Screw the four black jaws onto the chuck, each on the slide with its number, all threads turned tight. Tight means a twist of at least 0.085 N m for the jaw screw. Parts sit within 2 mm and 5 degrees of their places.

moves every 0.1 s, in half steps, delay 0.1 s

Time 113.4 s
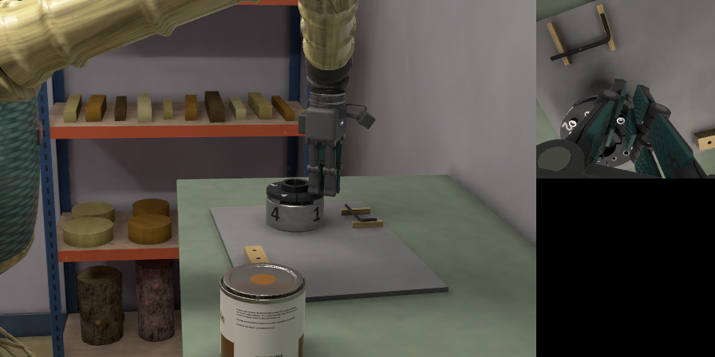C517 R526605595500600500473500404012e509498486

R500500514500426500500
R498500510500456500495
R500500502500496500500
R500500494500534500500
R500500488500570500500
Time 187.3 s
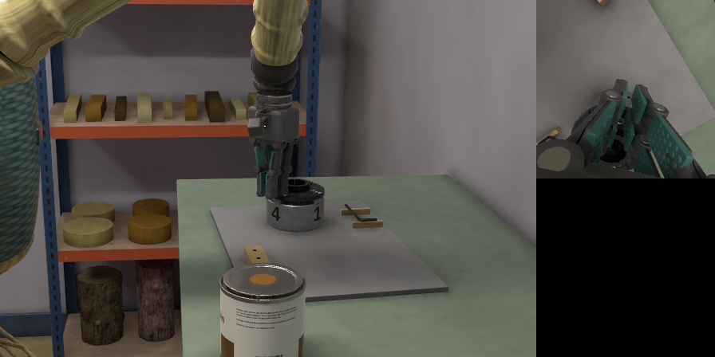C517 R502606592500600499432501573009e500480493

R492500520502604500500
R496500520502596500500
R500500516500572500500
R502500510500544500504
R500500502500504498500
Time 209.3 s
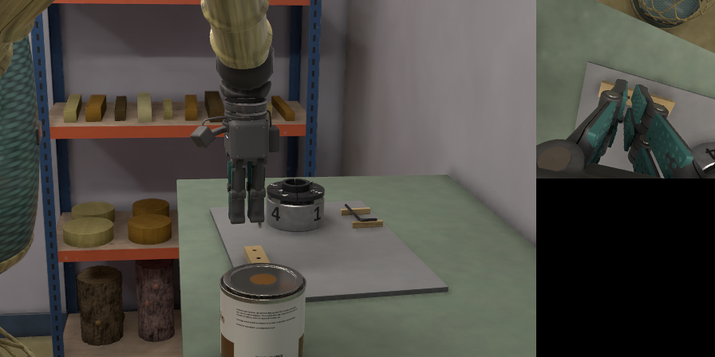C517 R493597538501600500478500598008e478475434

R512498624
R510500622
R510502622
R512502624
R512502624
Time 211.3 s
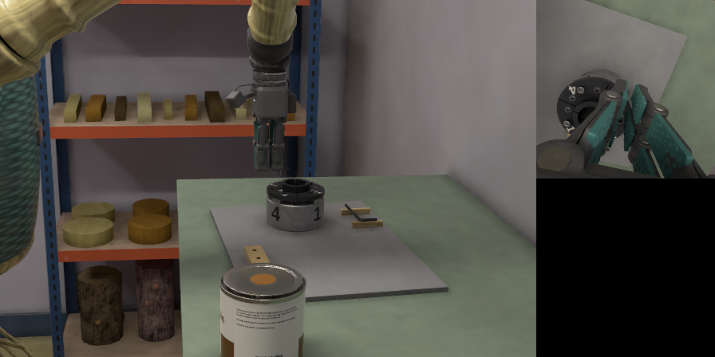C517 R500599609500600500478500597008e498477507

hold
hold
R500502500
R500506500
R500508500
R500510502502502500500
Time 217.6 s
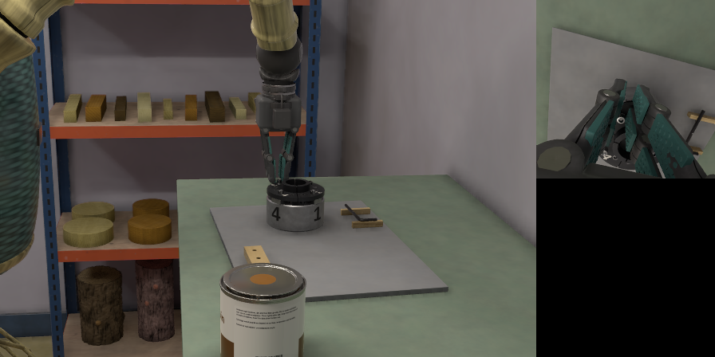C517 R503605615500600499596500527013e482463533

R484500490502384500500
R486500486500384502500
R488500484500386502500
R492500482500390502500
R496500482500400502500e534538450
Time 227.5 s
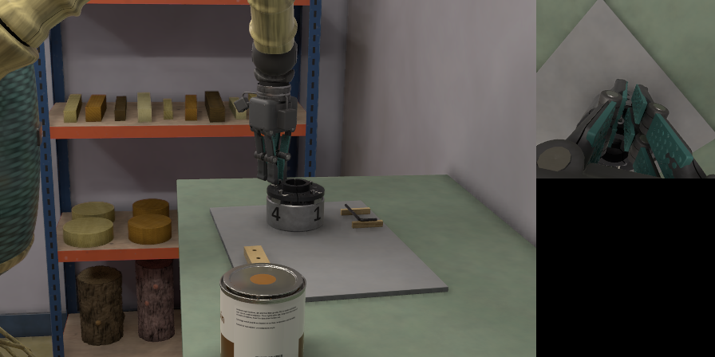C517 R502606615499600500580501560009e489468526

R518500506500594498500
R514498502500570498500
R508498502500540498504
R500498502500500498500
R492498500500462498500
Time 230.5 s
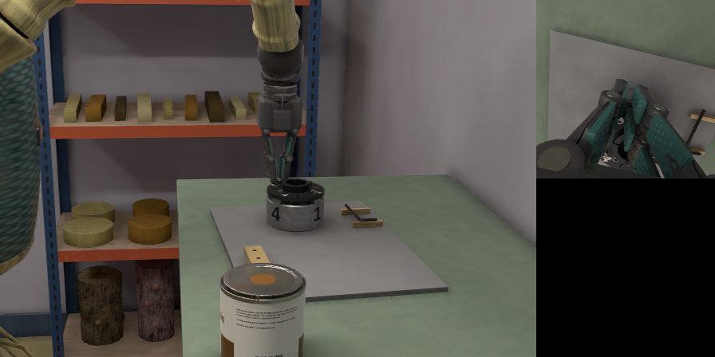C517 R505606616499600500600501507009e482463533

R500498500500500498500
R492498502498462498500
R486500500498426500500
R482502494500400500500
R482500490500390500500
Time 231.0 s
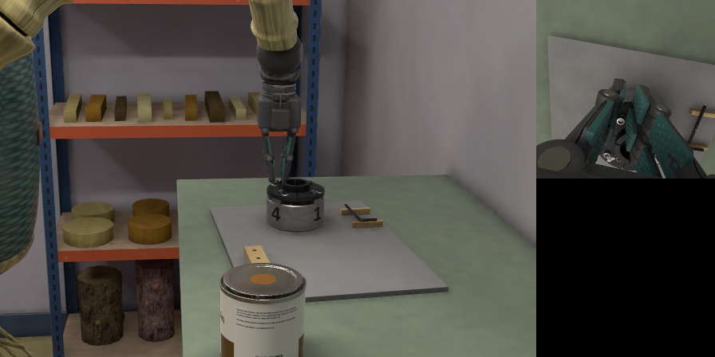C517 R504605616500600499598500519013e483463533

R482500486500388500500
R484500484500388500500
R490500482500388500500e540540446
R494500480500394500500
R498500484500406500500
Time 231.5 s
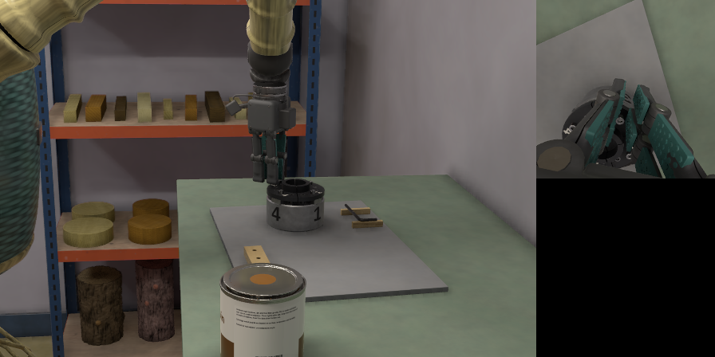C517 R500605612500600500533500594013e495473517

R500502488500430500500
R500502492498458500494
R498500502500500500500
R498500508500538500500
R498500516500574500500
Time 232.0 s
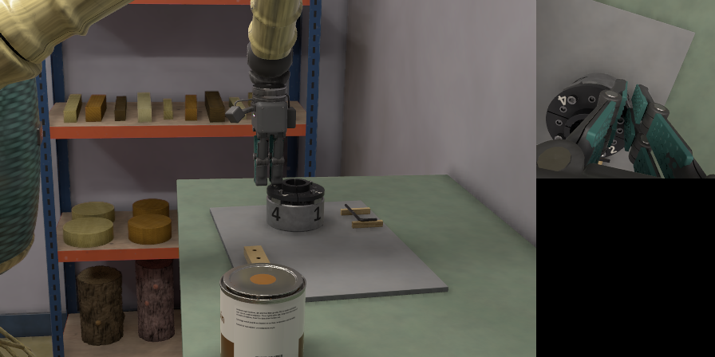C517 R500606609500600500484500599009e500479510

R502500520500600500500
R506500522500612500497
R510500520500614500500
R514498516502612500500e452458558
R516498514502610500500
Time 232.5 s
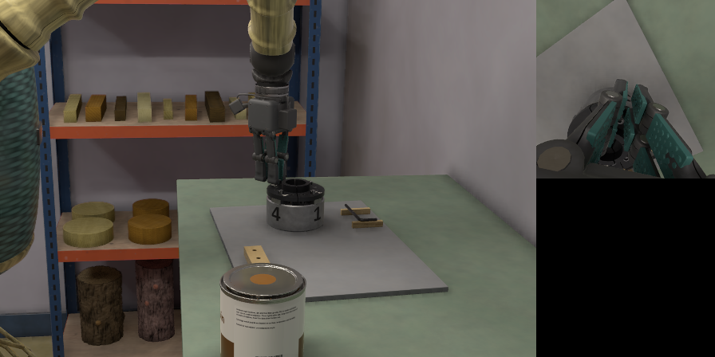C517 R501606614500600499566501575009e491470523

R516500510500604498500
R516500506500594498500
R512498504500570498500
R508498502500542498504
R500498502500500498500
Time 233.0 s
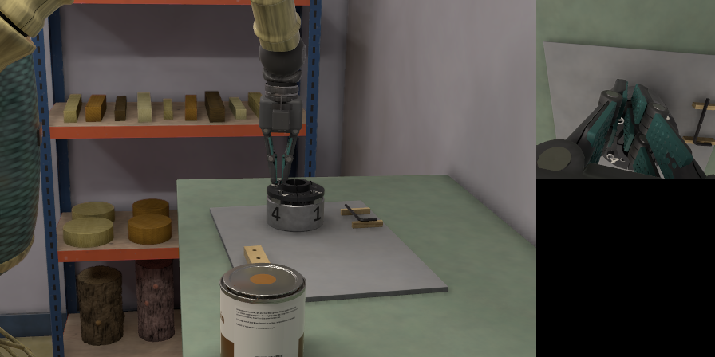C517 R505606616499600500600501496009e481462535

R492498502500462498500
R486500498500426500500e528516470
R482502494500400500500e540528454
R482500490500388500500e546534446
R482500486500386500500e546538442
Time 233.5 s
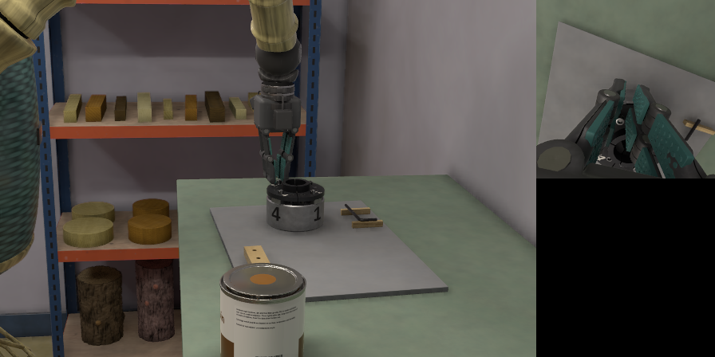C517 R503606616500600500593500538013e485465530

R484500484500388500500e546540442
R488500482500390500500
R494500482500396500500
R498500482500406500500
R500500488500430500500
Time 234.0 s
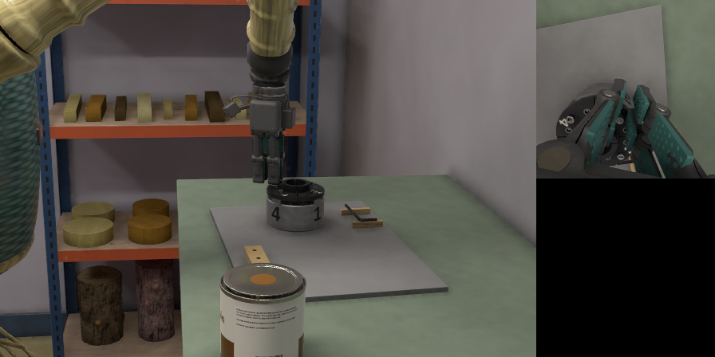C517 R499606611500600500515500599013e497476515

R500500492500458500494
R498500502500498500500
R498500508500538500500
R498502516500574500500
R502502520500600500500
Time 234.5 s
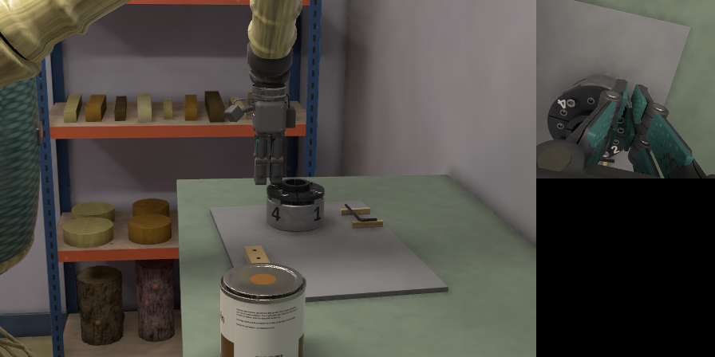C517 R500605610500600500493500600008e499478511

R506502522500612500500
R510502520500614500500e456458560
R514502518500612500500e452458560
R516502514500612500500e452460558
R518500510502606498500
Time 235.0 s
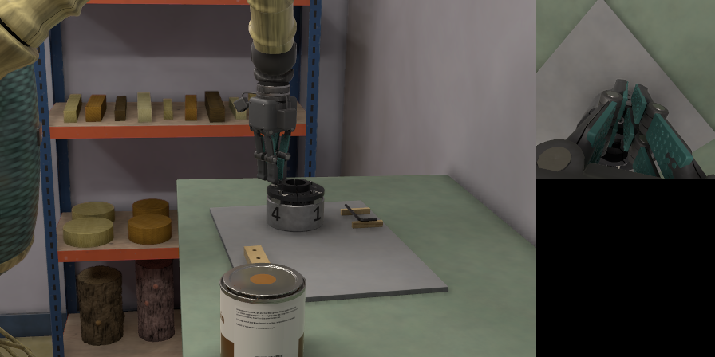C517 R502605615499600499580501560008e489468526

R516500506502594498500
R512500502500570498500
R508500502500542498504
R500500502500500498500
R492502502500462500500
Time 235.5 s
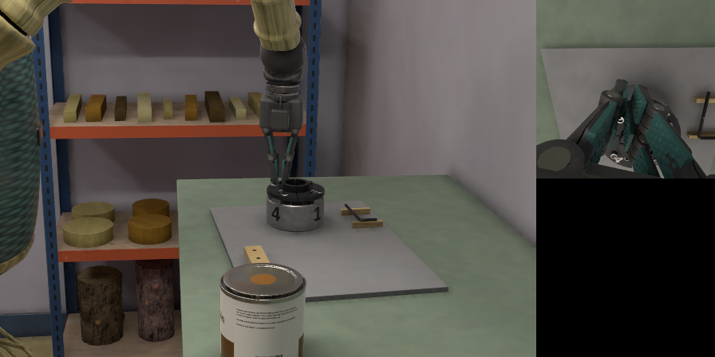C517 R506605616500600500599500490011e480461536

R486502498500426500500e528518468
R482500494500400500500e538526454
R482498490500388500500e544532446
R482500488500388500500e548538442
R486500484500388500500e546540442
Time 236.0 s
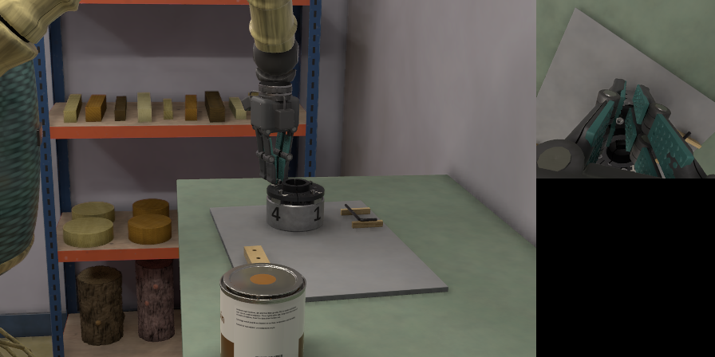C517 R502606615500600500582500557012e488467527

R490500482500388500500
R494500480500394500500
R496500482500406500500
R500500488500430500500
R500502492500456500500
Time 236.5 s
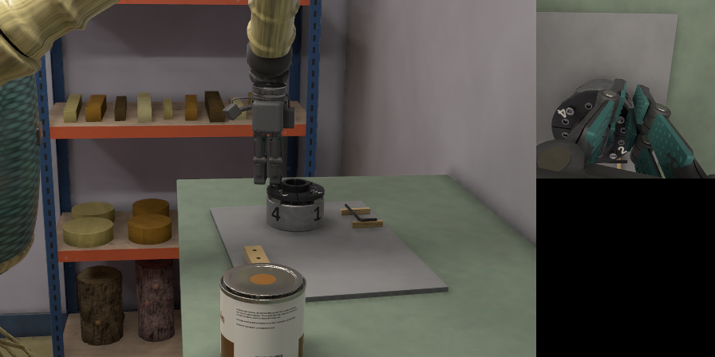C517 R500605610500600500498500600012e498478512

R500500496500478500500
hold
R498500500
hold
R500500502500504500495
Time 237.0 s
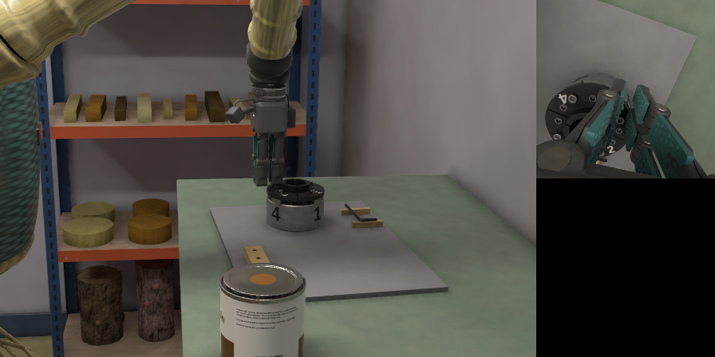C517 R500606609500600500477500597012e500480509

R500500504500522500500
R498500510500546500500
R498500516500574500500
R502500520500600500500
R506500520500610500497
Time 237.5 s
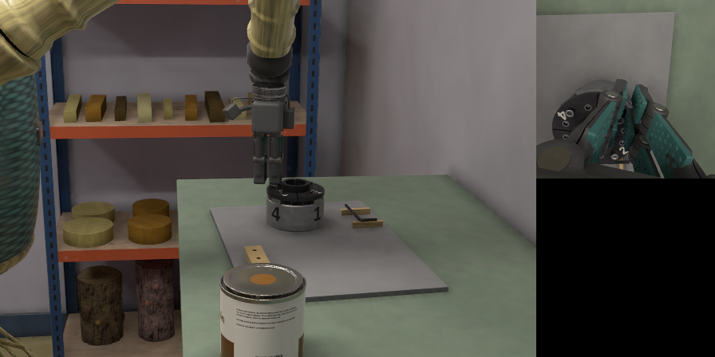C517 R500606611500600500519500598009e498477514

R510500520500612500500e456456558
R514500516500612500500e452456560
R516500512500612500500
R516500508500606498500
R516500504500594498500
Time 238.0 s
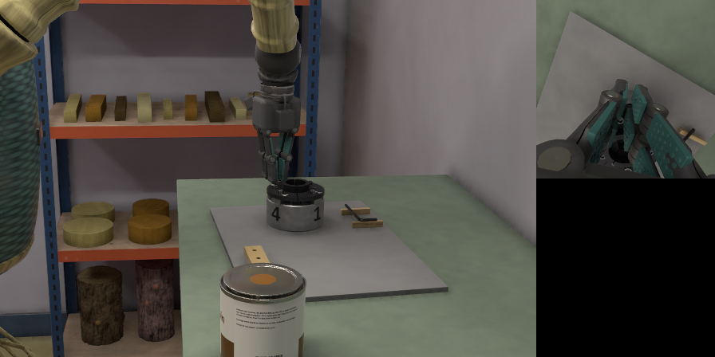C517 R503606615499600500595501532009e487466528

R512500502500570498500
R506500500500540498504
R498500500500500498500e490494510
R492500500500462498500
R486500500500426500500
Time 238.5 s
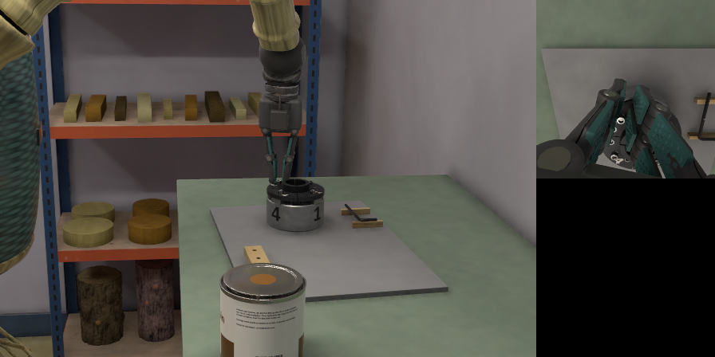C517 R505606616500600500600500497013e480461536

R482500496500400500500
R482500490500388500500
R484500486500386500500
R486500486500388500500
R490500484500390500500
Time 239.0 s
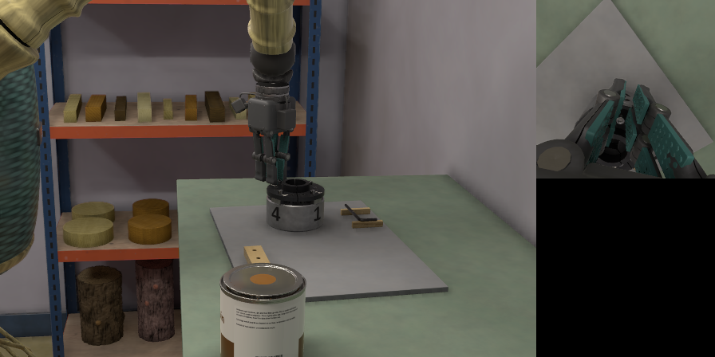C517 R501606614500600500561500580013e491469523

R492500480500394500500
R496500482500406500500
R500500488500430500500
R500500494500460500494
R500500500500500500500
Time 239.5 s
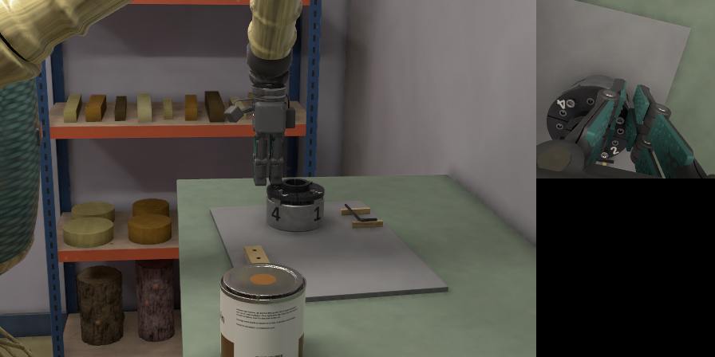C517 R500606609500600500483500599012e500480510

R498500508500538500500e486480522
R498500516500574500500e474466542
R502500520500600500500e464458552
R506500522500610500500e460458558
R510500520500612500500e458458558
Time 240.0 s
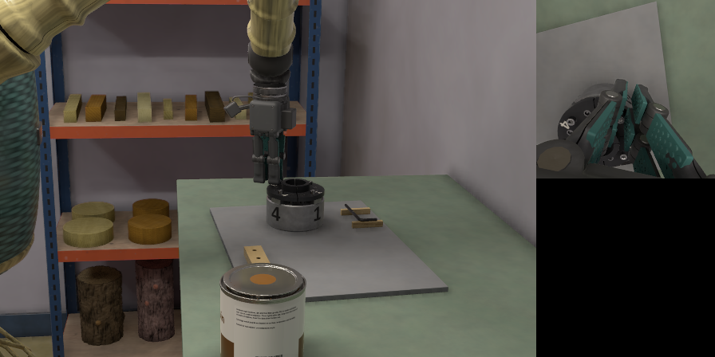C517 R500606612500600500539500592009e495474517

R514500518500612500500e454460558
R516500514500612500500
R518500510500606498500
R516500506500594498500
R512500502500570498500
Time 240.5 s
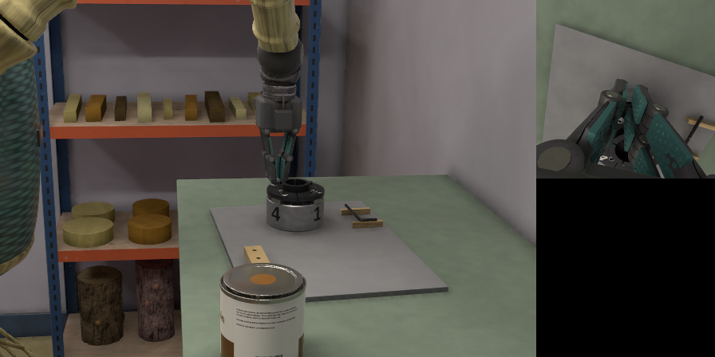C517 R504606616499600500599501515009e484465531

R506500502500540498504
R500500502500500498500
R492500502500462498500
R486500498500426500500e526516470
R482500494500400500500e540524454
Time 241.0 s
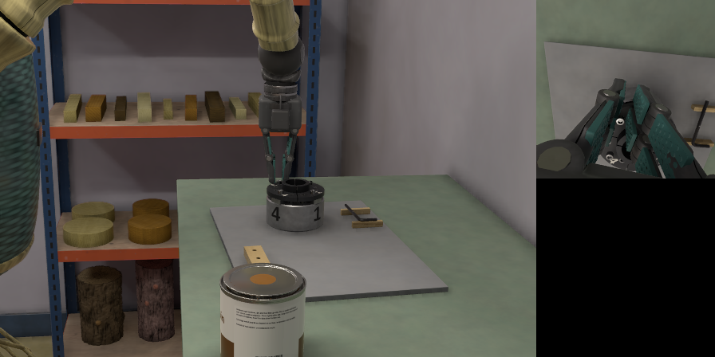C517 R504606616500600500600500509013e481463535

R480500490500388500500e546532446
R482500488500388500500
R486500484500388500500
R490500482500388500500
R494500480500394500500
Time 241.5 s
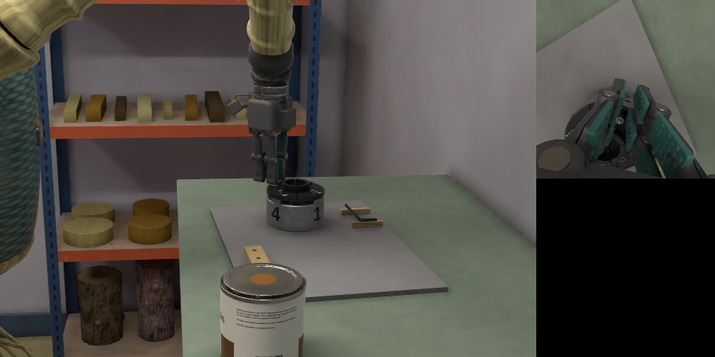C517 R500606613500600500543500590013e492471521

R496500482500406500500
R498500488500430500500
R500502494500460502494
R500500502500500500500
R498500508500538500500
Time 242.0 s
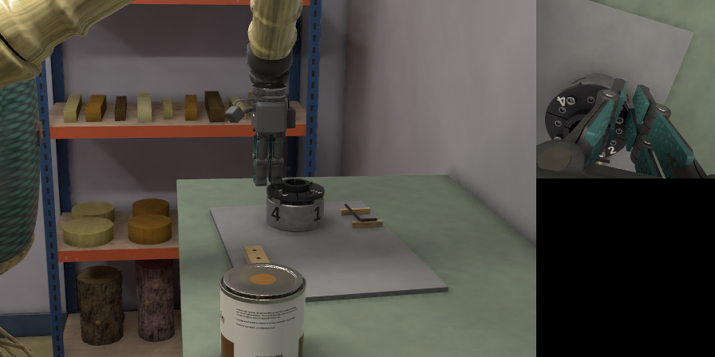C517 R500606609500600500481500598009e500480510

R498500516500574500500
R502500520500600500500
R506500520500610500497
R510500520500612500500e454454560
R514500516500612500500
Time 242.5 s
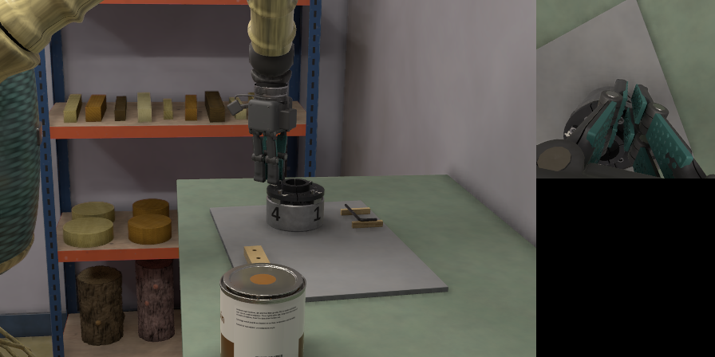C517 R501606614499600500557501582009e494473519

R516500512500612498500
R518500508500606498500
R516500504500594498500
R512500502500570498500
R508500500500542498504
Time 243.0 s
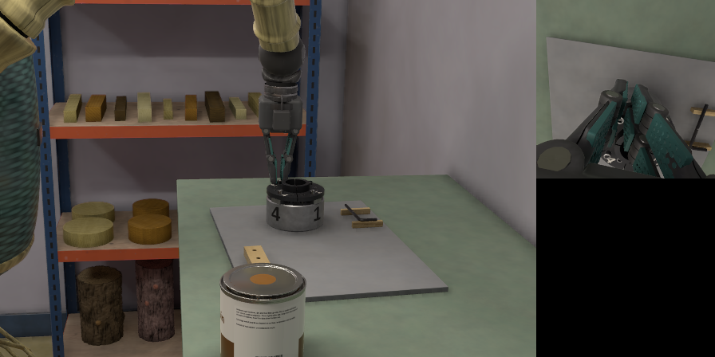C517 R505606616499600500600501500009e482463533

R500500500500500498500e492494510
R492500500500462498500
R484500500500426500500
R482500494500400500500
R482500490500388500500
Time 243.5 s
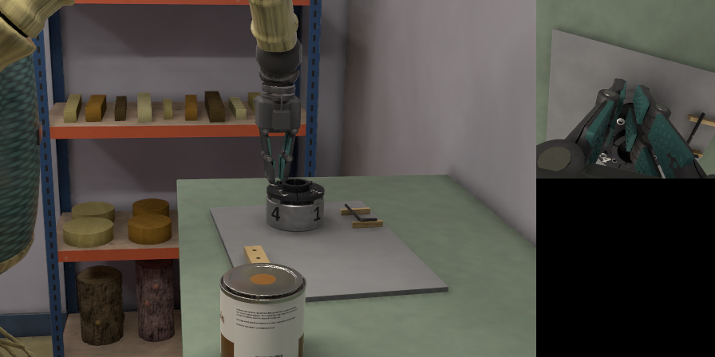C517 R503606616499600500596501528013e483463533

R482500488500386500500
R486500486500388500500
R490500482500390500500
R494500480500396500500
R496500482500406500500
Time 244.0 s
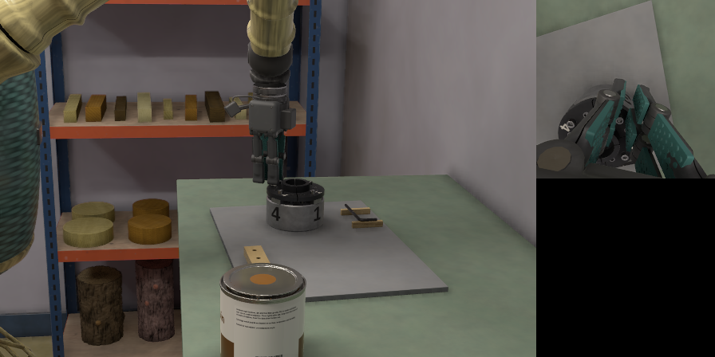C517 R500606612500600500524500597013e495474517

R500500488500430500500
R500500492500454500500
R500500496500478500500
hold
hold
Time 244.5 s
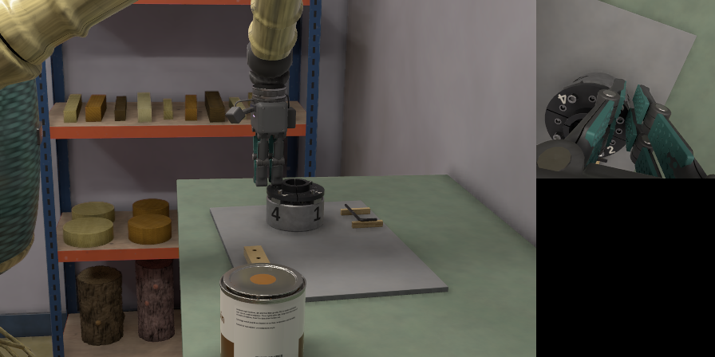C517 R500606609500600500477500597013e501481509

hold
R498500506500522500494
R498498510500546500500e482476526
R500498516500576500500e472464542
R502498520500600500500e464458552
R506498520500610500500
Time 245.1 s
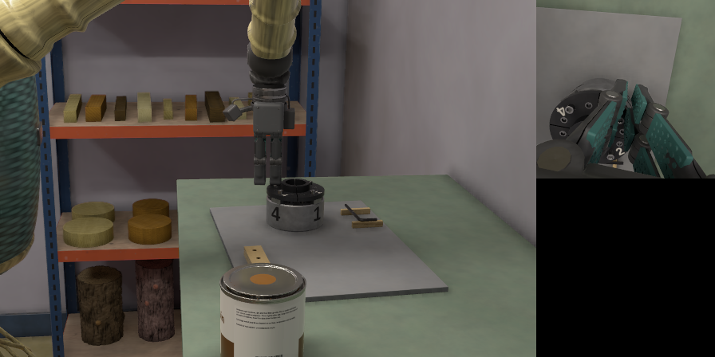C517 R500606611500600500510500600009e497477514

R510498520500612500500
R514498516500612498500
R516498512500610498500
R518498508500604498500
R516498504500594498500
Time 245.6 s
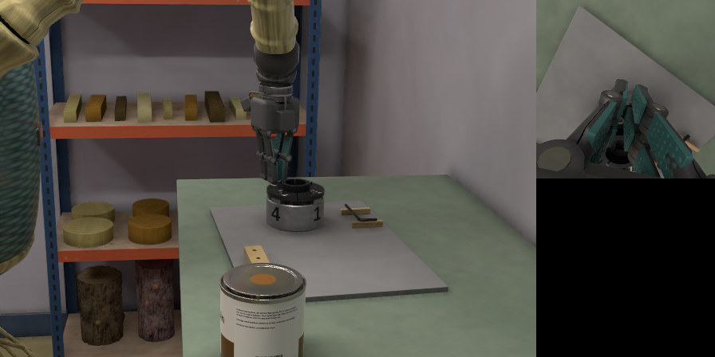C517 R503606615499600500591501542009e487466528

R512498502500570498500
R508498502498542498504e470480532
R498498502498500498500e486492514
R492498502500462498500e508504490
R486502498500426498500
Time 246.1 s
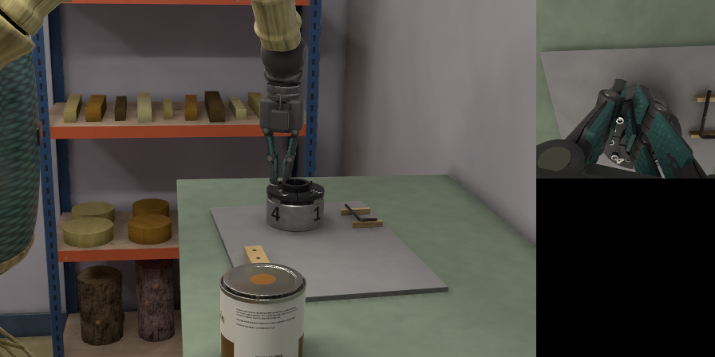C517 R505606616499600500600501493013e480462536

R482502492500400500500
R480500490500388500500
R484498488500386500500
R486500484500388500500
R490500482500390500500
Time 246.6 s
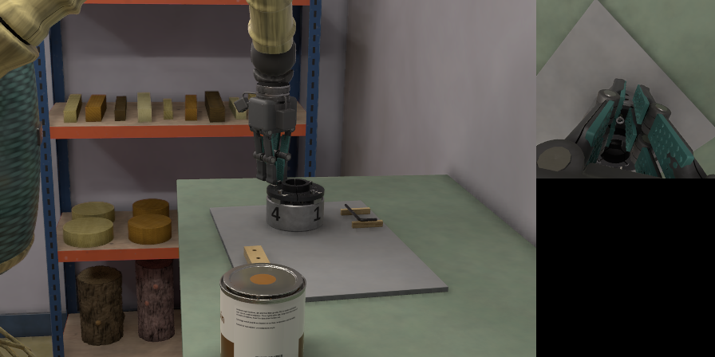C517 R501606614500600500569500573013e490469524

R492500480500394500500
R496500482500404500500
R500500488500430500500
R500500494498460500494
R498500502500498500500
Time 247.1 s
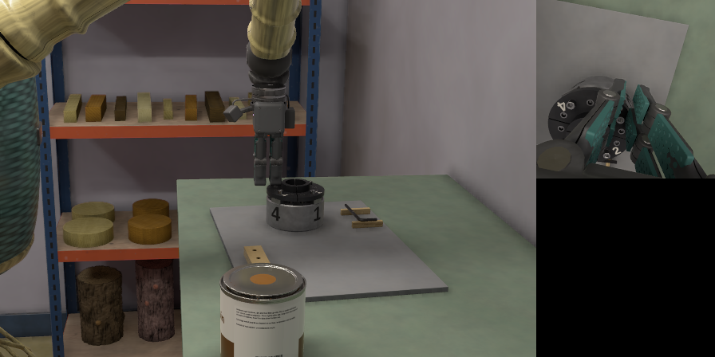C517 R499606610500600500487500599013e500479510

R498500506500532500500
R498500514500564500500
R500500518500586500500e470464546
R504500520500596500500e464460550
R506500518500598500500e462462550
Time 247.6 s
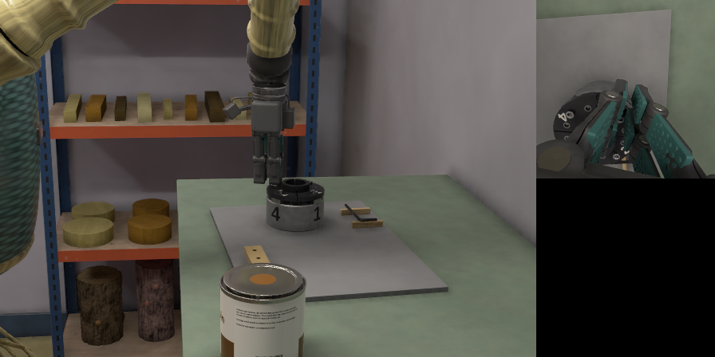C517 R500606612500600500522500598009e496475516

R510500516500598500500e462464550
R512500514502598500500e460464550
R514500510502592498500
R514500508500582498500
R510500504500560498500
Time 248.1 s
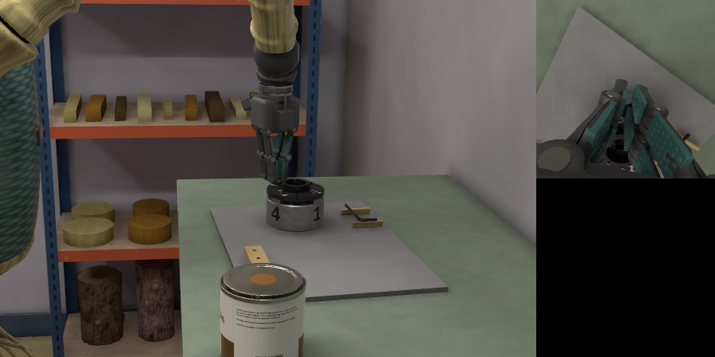C517 R503606615499600500590501543009e486466528

R506500502500534498504
R500500502500498500500
R492500500500462500500
R488500494500426498500
R484500488500400498500
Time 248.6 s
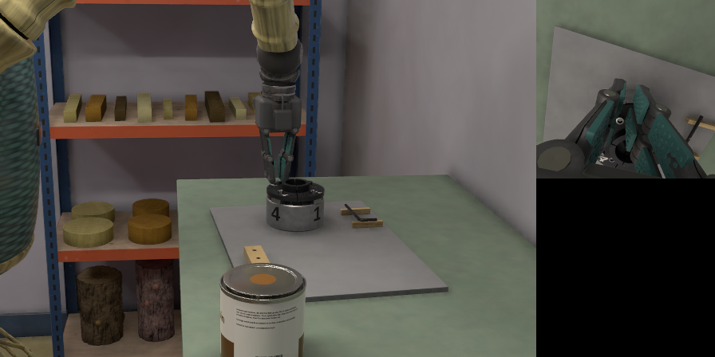C517 R503606616499600500596501527013e484465531

R484500484500388500500
R490500482500388502500
R494500484500396500500
R496502484500406500500
R498500488500430500500
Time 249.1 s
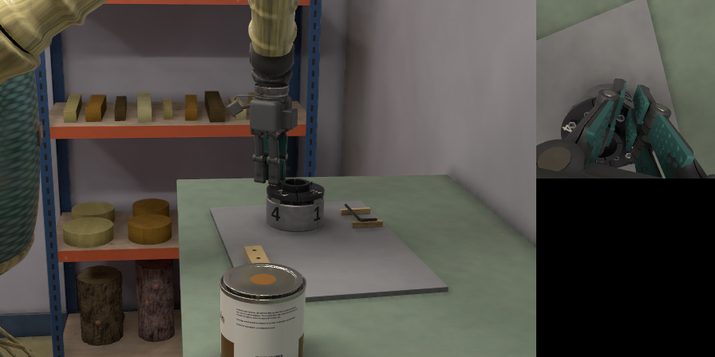C517 R500606612500600500531500595013e496475516

R500498494500458500487
R500500500500490500500
R500500504500516500500
R500500508500540500500
R500500510500554500500
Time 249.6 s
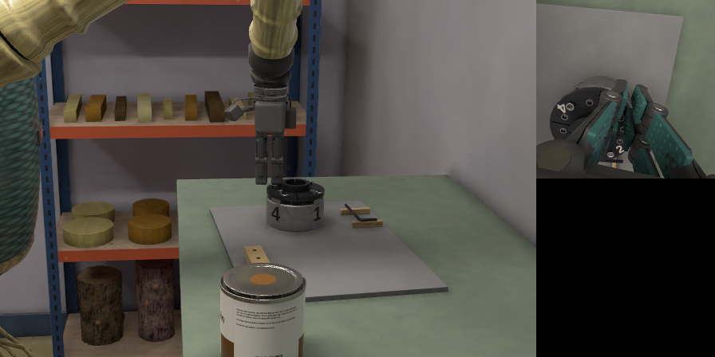C517 R500606610500600500502500600008e499478512

R502500510500556500500
R502500508500550500500
R502500506500538500500
R502500504500524500500
hold
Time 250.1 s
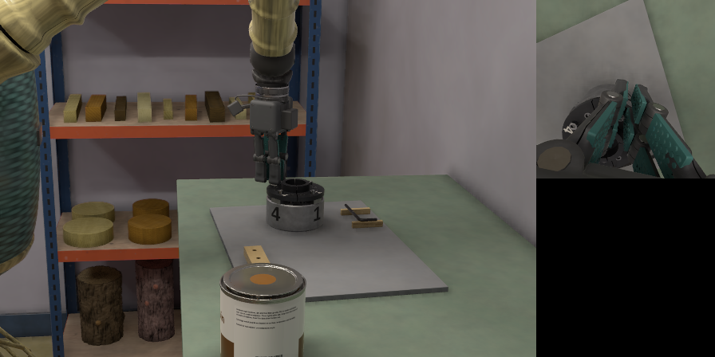C517 R501606613500600500546500589008e495473518

R500500502500502500500
hold
hold
R502500504500518500500e488486514
R502500506500536500500
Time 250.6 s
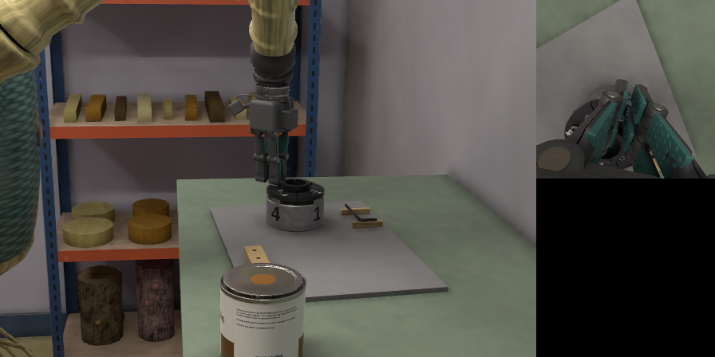C517 R501606613499600500551500586008e494473519

R504500506500544498500
R504500506500544498500
R506500506500546500500
R506500506500544500500
R504500504500540500500
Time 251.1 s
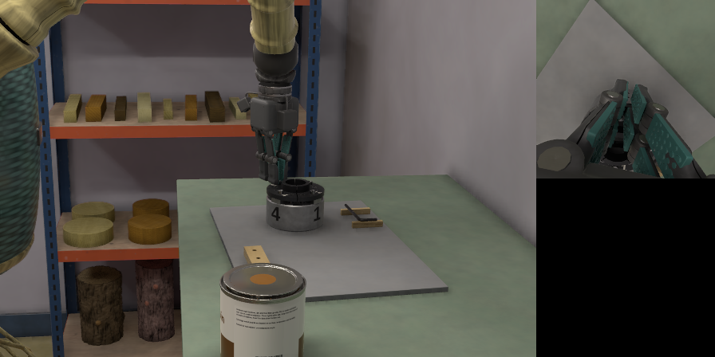C517 R502606614499600500582501558008e489468525

R504500504500534500500
R502500502500526498500
R502500502500520498500
hold
R500500502500504500500
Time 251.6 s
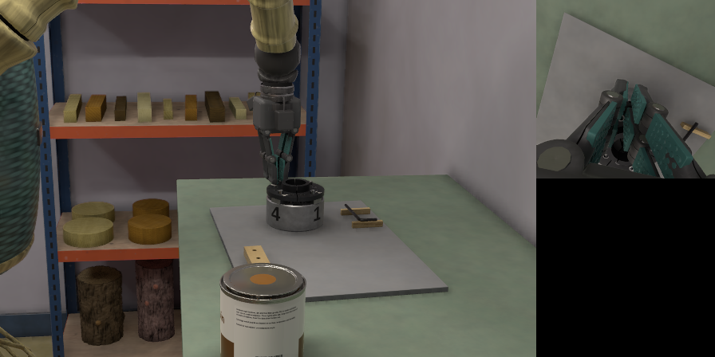C517 R503606615500600500594500535008e485465529

hold
hold
R500500500500498500510
R500500500500498500505
hold
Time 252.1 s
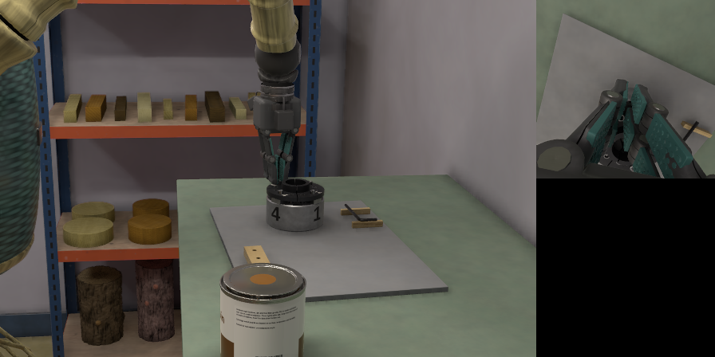C517 R503606615500600500594500534014e485465529

hold
hold
hold
R498500500500490500500
R494500498500472500500
R492500496500446500500
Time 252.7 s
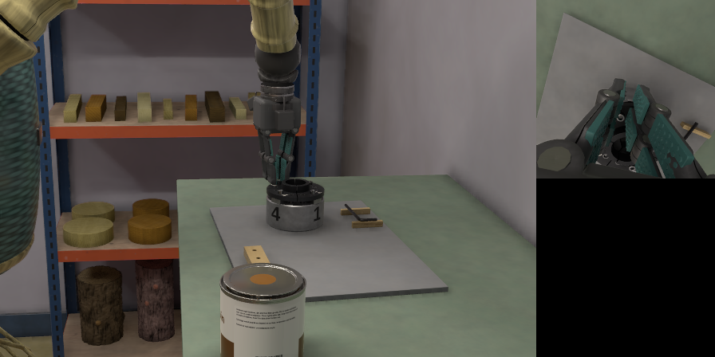C517 R503606615500600500593500537013e486465529

R490498492500418500500
R488500488500406500500
R490500488500408500500
R494500490500424500500
R496500494500448500500
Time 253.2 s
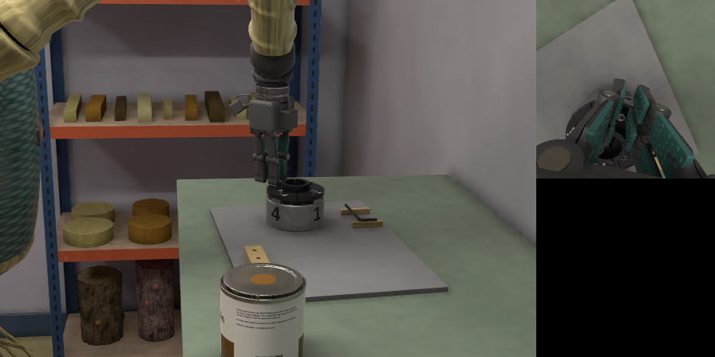C517 R501606613500600500546500589013e494473519

R498500496500470500500
hold
hold
hold
R500500504500524500487
